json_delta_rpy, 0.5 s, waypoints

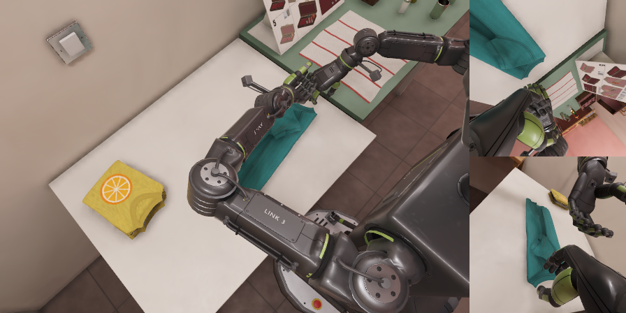R 443 -222 91, -1 1 -100, 37 93 0, 34, tips 15 22 124, 21 71 125, 4 71 125, -13 72 122, -28 74 109. L 488 -160 246, 11 -98 17, -8 16 98, 36, tips 15 -21 124, 21 -72 125, 4 -72 125, -13 -73 122, -28 -75 109. Base. Camera 168 379 942, 34 -25 -91, -67 -74 -4

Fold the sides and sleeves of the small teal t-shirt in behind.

{"right": {"position": {"x": 0.9, "y": 0.0, "z": 0.2}, "thumb": {"thumb_x": 0.3, "thumb_y": -0.5, "thumb_z": 0.0}, "index": {"index_x": 0.0, "index_y": 0.0, "index_z": -0.4}, "middle": {"middle_x": 0.0, "middle_y": 0.7, "middle_z": 0.1}, "ring": {"ring_x": 0.0, "ring_y": 0.5, "ring_z": 0.0}, "little": {"little_x": 0.1, "little_y": -0.1, "little_z": 0.0}}, "left": {"position": {"x": 92.9, "y": -16.4, "z": 20.0}, "rotation": {"roll": -19.4, "pitch": 56.2, "yaw": 27.8}, "thumb": {"thumb_x": 0.6, "thumb_y": 0.2, "thumb_z": -0.2}, "index": {"index_x": 0.0, "index_y": 0.4, "index_z": -0.2}, "middle": {"middle_x": 0.0, "middle_y": 0.3, "middle_z": -0.4}, "ring": {"ring_x": -0.1, "ring_y": -0.7, "ring_z": 0.0}, "little": {"little_x": 0.1, "little_y": -0.6, "little_z": 0.0}}, "base": {"forward": -0.1, "left": 0.0, "turn_left": 0.0}}
